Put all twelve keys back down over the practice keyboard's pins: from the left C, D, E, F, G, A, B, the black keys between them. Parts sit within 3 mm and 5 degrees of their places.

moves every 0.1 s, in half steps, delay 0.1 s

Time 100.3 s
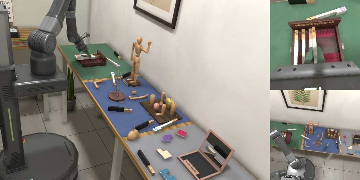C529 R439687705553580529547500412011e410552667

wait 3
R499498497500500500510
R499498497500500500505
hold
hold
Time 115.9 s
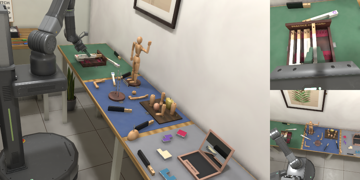C529 R438683698557577530546500411011e410549663

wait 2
R501500498500498500500
R501504498
R501508498
R499510497
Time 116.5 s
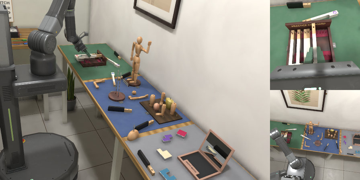C529 R439683698557577530547500412011e411549664

R499510497
R499510497
R499510497
R499510497
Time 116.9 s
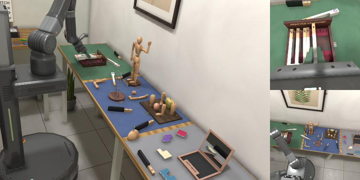C529 R439686698557577530547500412011e412552666

R499510497
R499510497
R499510497
R501510498
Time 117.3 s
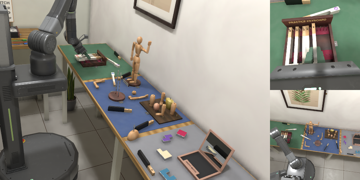C529 R438688698557577530547500412011e413554668

R501510498
R499506497
R499502497
hold
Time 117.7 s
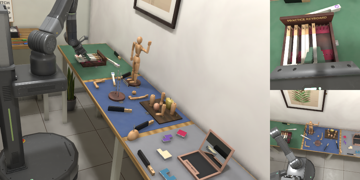C529 R439690698557577530547500412011e413555669

hold
R499498497502500501510
R499498497502500501505
R499500497500500500500
hold
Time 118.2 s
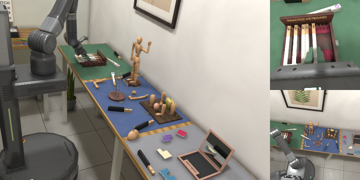C529 R439690698557576531547500412019e413555669

hold
R501498498
hold
hold
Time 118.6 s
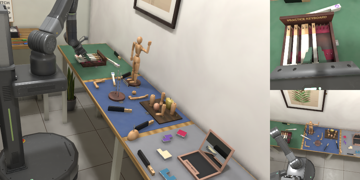C529 R439690698557576530547500412016e413556669

R499496497
R499480497
R502464497500502500500
R514458485501512498500
R526462474501522498512
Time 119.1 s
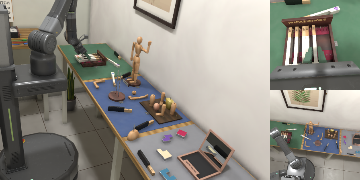C529 R439686697557576530546500411016e411550665

R537468464503532499500
R542474456503538499500
R540480447501540498500
R537484445501538498500
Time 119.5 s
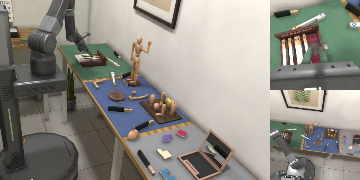C529 R447679690563576516523501403028e410546660

R535488444501540498500
R538494444500540500500
R539500446500540500500
R539504449502540501500
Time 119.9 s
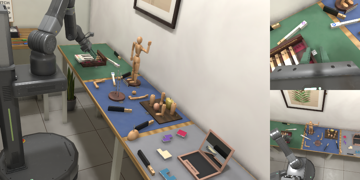C529 R455678678565576498495502400028e411545659

R541510453500540500500
R545516455500540500500
R543516458499538502500
R538514458499538502500
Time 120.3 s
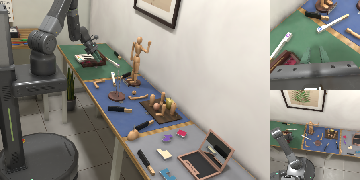C529 R464680668561576480466502406028e417549660

R532510456500540500500
R530508455500540500500
R528506459499538502500
R530504460499538502500
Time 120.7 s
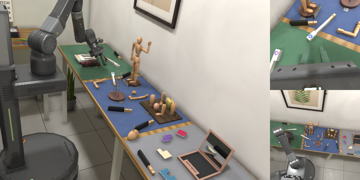C529 R471683660552577463440502420028e423552661

R529502462500540500500
R530502460501540498500
R531502463503540499500
R532500464502538501500
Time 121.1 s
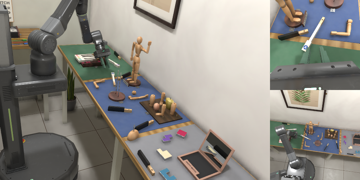C529 R478684652539577450420502440028e430554659

R532500464502538501500
R532500464502540501500
R531502465502540501500
R529504466501536503500
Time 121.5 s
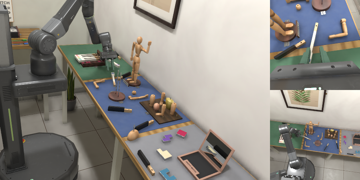C529 R485684644522579442406501466028e438557656

R521510473501528503500
R514512481502520501500
R506508490500510500500
hold
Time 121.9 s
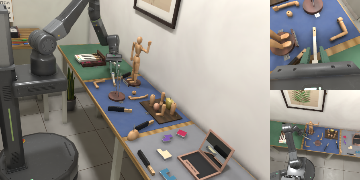C529 R489686640510580440401500483028e444560654

R498500499
hold
hold
hold
R498512499
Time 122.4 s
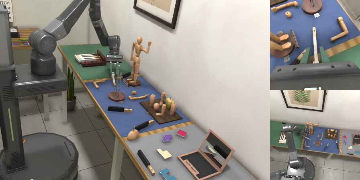C529 R489687639509579440401500485028e444560654

R498524499
R498532499
R498530499
R498520499
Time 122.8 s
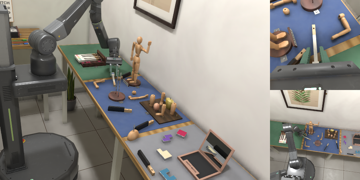C529 R489693639509579440401500485028e447565656

R498510499
hold
hold
R499500497501502498472
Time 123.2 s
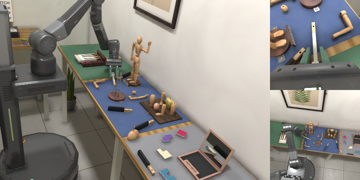C529 R489694639509579440401500485028e447566657

hold
R498498499502500501500
R498498499
R498498499500500500500
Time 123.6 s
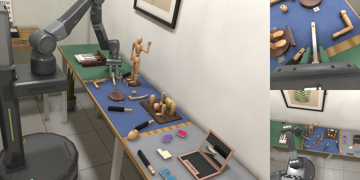C529 R489694639509580440401500485011e447565657

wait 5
R498500499
hold
hold
R498488499
R498476499500498500500
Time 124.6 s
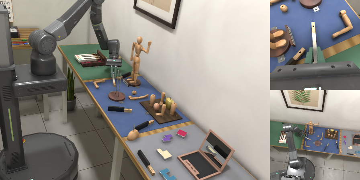C529 R489694640509580440401500485011e447565657

R492470505500488500500
R484470511498478499500
R477474518498468499500
R472480522498462499500
